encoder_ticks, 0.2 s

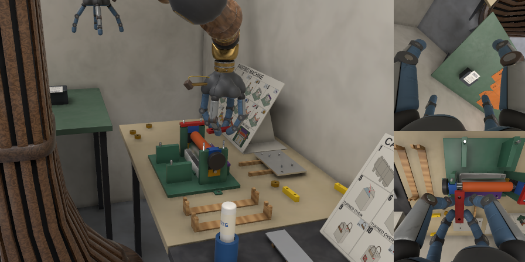R joints 67 75 -119 125 60 -76 21, 485 -274 185, 1 0 -100, 71 71 0, 31, tips 0 -26 178, 26 1 178, 1 25 178, -25 -1 178. L joints 14 93 100 130 -86 -80 -54, 204 660 382, 0 0 -100, 0 -100 0, 195, tips 0 110 179, 110 0 179, 0 -110 179, -110 0 179. Torso joints 545. Base. Camera 51 -1338 605, 30 89 -35, 95 -31 2
2809,2900,694,3466,2728,1182,2283,31,0,-26,178,26,1,178,1,25,178,-25,-1,178,2207,3107,3189,3527,1072,1135,1432,195,0,110,179,110,0,179,0,-110,179,-110,0,179,545,0,0,2048

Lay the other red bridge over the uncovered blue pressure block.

2850,2905,663,3492,2708,1191,2277,15,0,-21,175,18,-5,175,-5,19,175,-19,6,175,2207,3107,3189,3526,1073,1135,1434,195,0,110,179,110,0,179,0,-110,179,-110,0,179,546,0,0,2048
